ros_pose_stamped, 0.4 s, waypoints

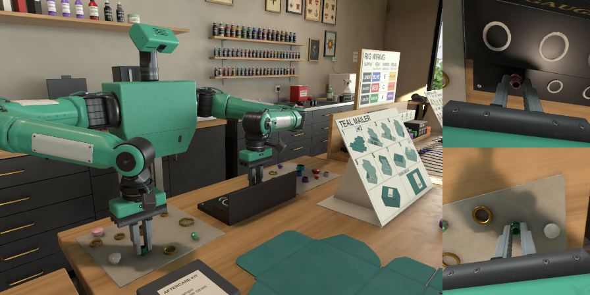R 607 -313 883, -1 0 -100, 2 -100 0, 15. L 521 130 893, 0 0 -100, 2 -100 0, 23. Base. Camera 1181 -541 1250, -76 61 -24, 63 78 -2
right_pose: {position: {x: 0.6068, y: -0.3129, z: 0.8833}, orientation: {x: -1.000, y: -0.009, z: 0.002, w: 0.002}}
right_gripper: {position: 0.0145}
left_pose: {position: {x: 0.5207, y: 0.1301, z: 0.8933}, orientation: {x: 1.000, y: 0.010, z: -0.001, w: 0.002}}
left_gripper: {position: 0.0230}
base: {forward: 0.0000, left: 0.0000, turn_left: 0.000}

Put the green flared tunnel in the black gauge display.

right_pose: {position: {x: 0.6067, y: -0.3108, z: 0.8928}, orientation: {x: -1.000, y: -0.010, z: 0.001, w: 0.002}}
right_gripper: {position: 0.0090}
left_pose: {position: {x: 0.5212, y: 0.1317, z: 0.9024}, orientation: {x: 1.000, y: 0.010, z: 0.001, w: 0.006}}
left_gripper: {position: 0.0220}
base: {forward: -0.0003, left: 0.0003, turn_left: 0.001}
